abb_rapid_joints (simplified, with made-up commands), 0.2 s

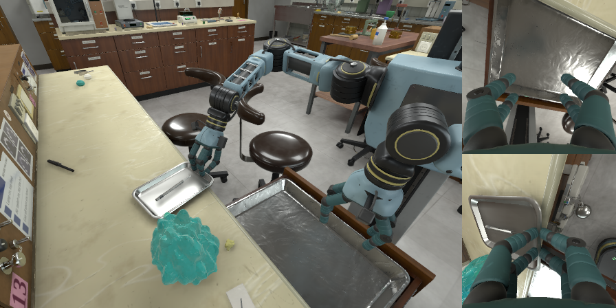R joints 68 107 -80 115 -96 48 14, 430 -500 814, 50 -2 -87, -86 5 -50, 0, tips 19 -7 130, 19 5 129, -19 5 129, -19 -7 130. L joints 92 4 -82 85 -88 92 -7, 416 -92 884, 0 -10 -100, 1 -100 10, 68, tips 19 41 131, 19 -43 131, -19 -43 131, -19 43 131. Torso joints 558. Camera 781 -101 1263, -63 -50 -60, -63 78 1
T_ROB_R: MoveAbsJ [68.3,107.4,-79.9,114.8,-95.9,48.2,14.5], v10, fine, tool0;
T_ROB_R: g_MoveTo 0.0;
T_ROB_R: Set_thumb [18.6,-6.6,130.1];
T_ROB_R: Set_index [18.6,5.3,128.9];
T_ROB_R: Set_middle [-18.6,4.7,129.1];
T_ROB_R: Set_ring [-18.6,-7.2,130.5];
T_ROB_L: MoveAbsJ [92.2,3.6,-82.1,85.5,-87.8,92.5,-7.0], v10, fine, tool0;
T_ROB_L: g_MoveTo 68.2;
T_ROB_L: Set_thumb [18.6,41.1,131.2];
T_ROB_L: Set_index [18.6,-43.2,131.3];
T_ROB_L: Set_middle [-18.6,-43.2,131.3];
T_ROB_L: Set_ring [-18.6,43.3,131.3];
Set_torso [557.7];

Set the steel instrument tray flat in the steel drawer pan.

T_ROB_R: MoveAbsJ [69.4,110.5,-81.8,112.2,-82.7,47.2,-9.2], v80, fine, tool0;
T_ROB_R: Set_thumb [18.6,17.3,114.3];
T_ROB_R: Set_index [18.6,-26.8,103.7];
T_ROB_R: Set_middle [-18.6,-27.8,103.4];
T_ROB_R: Set_ring [-18.6,28.7,102.5];
T_ROB_L: MoveAbsJ [91.2,1.8,-81.3,82.7,-88.8,89.0,-7.6], v100, fine, tool0;
T_ROB_L: g_MoveTo 47.8;
T_ROB_L: Set_thumb [18.6,29.1,131.2];
T_ROB_L: Set_index [18.6,-32.2,131.3];
T_ROB_L: Set_middle [-18.6,-32.2,131.3];
T_ROB_L: Set_ring [-18.6,32.3,131.3];
